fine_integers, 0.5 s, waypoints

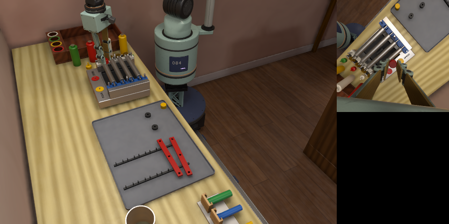R 468 -421 218, 2 2 -100, 84 -54 0, 28. Base. Camera 1701 -249 980, -73 8 -68, 11 99 0
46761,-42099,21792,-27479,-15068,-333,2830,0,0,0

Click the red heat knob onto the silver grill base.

40851,-49457,17402,-26276,-17275,69,0,11,11,-1
